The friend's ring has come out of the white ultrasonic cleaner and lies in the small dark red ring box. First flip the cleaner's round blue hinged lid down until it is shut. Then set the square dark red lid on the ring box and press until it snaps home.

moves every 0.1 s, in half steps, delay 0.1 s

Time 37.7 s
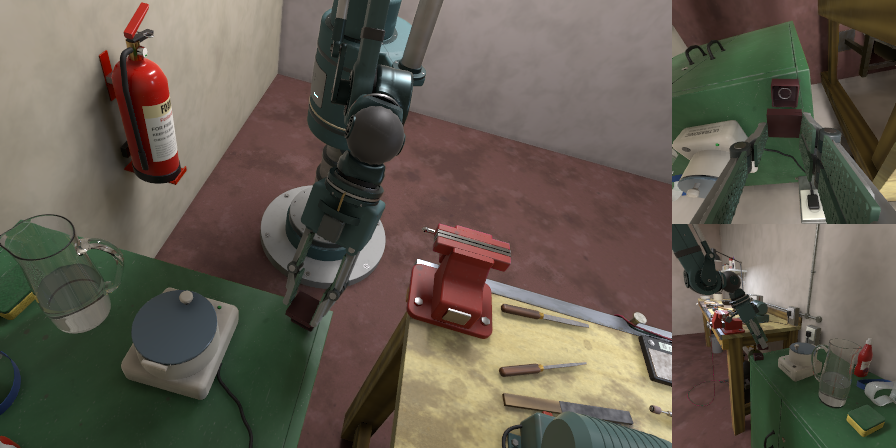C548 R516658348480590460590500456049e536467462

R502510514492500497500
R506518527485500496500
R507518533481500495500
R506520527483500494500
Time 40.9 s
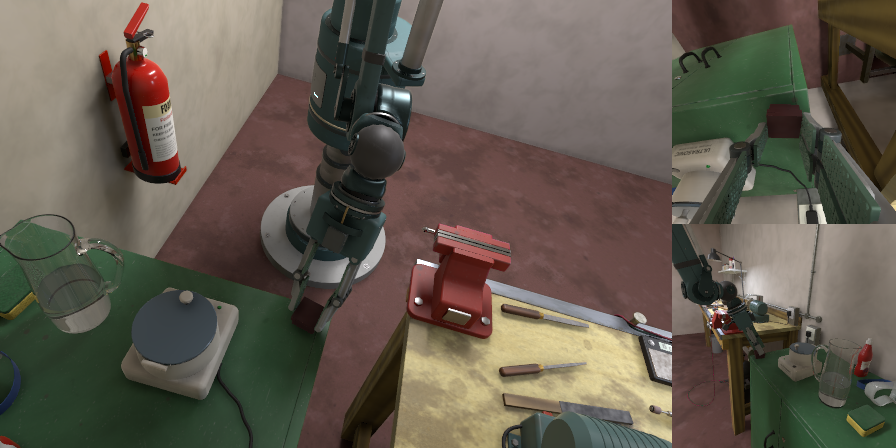C548 R519667351480589460590501456049e537472456

hold
hold
R500508500
R500514500500500500524
R500512500
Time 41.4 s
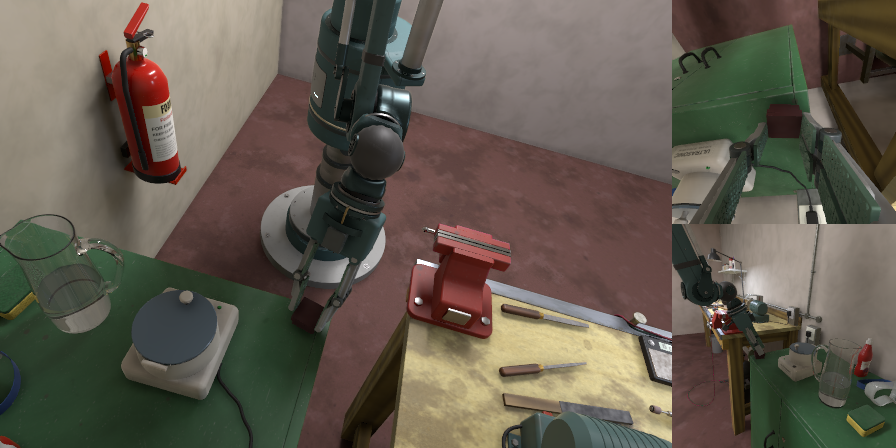C548 R519668351480589460590501456050e537472455

hold
hold
hold
hold
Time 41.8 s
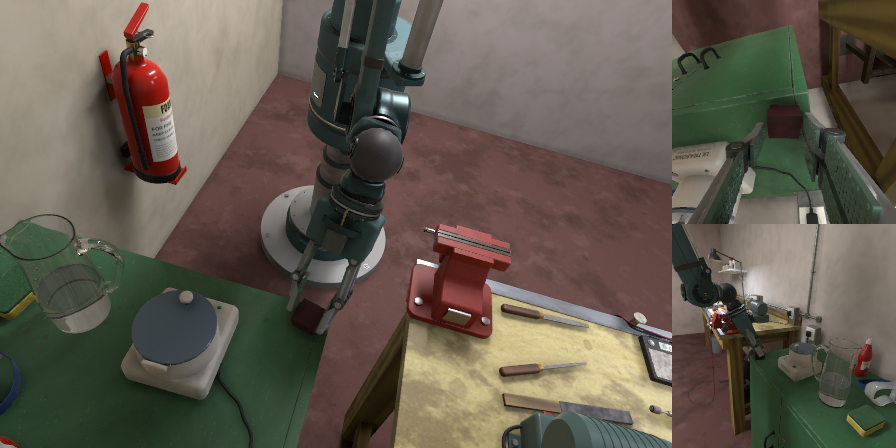C548 R519669351480589460590501456066e537473454

hold
hold
R500496500
R503480506
R504462512
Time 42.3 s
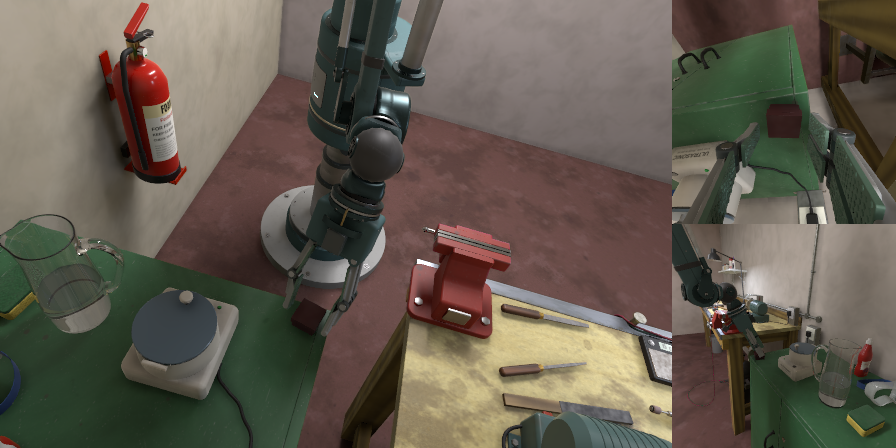C548 R519668351480589460590501456074e537473454

R503442524
R503430534
R504428542
R502436540
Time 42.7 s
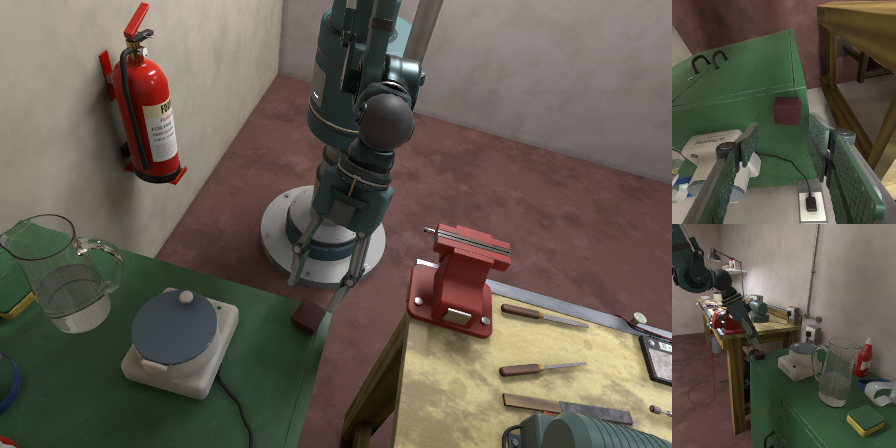C548 R520655357480590461590501456074e538464466

R500452530
R501468520
R499486508
hold
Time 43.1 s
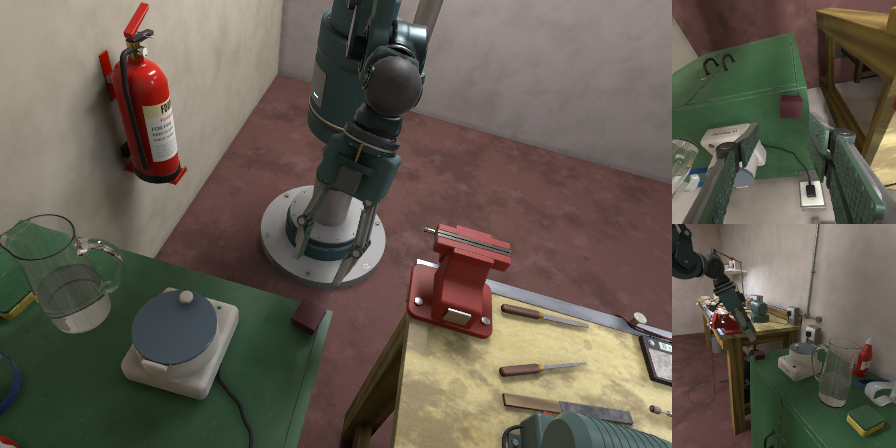C548 R521645363480590460590500456074e538455479

hold
hold
hold
hold
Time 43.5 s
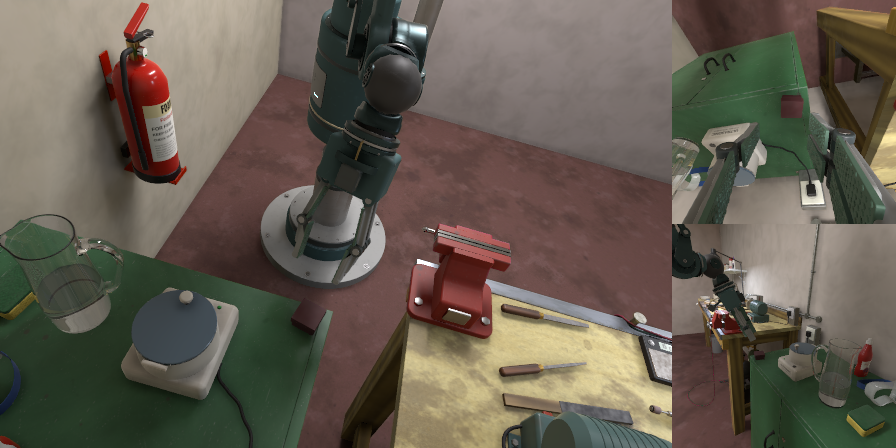C548 R520645363480589460590501456074e538455479

hold
hold
hold
hold
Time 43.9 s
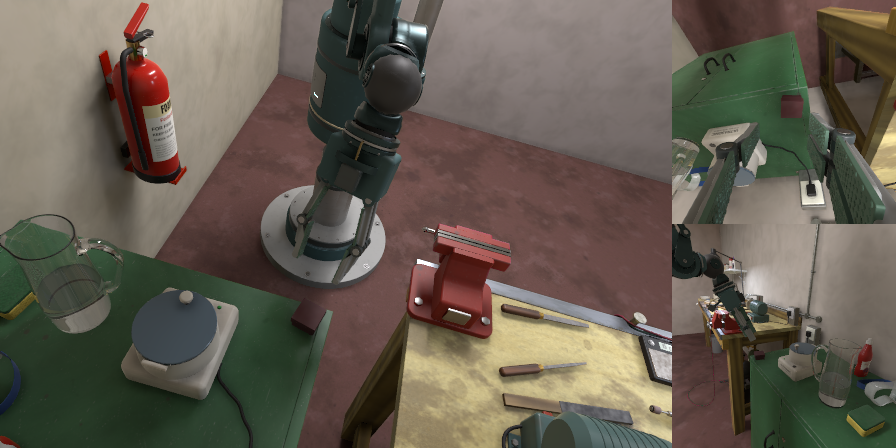C548 R520645363480589460590501456074e538455479

hold
hold
hold
hold
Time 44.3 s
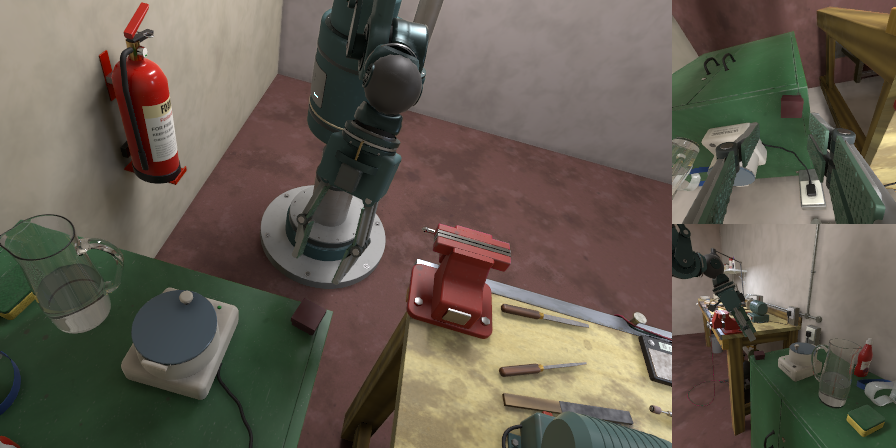C548 R520645363480589460590501456074e538455479

done
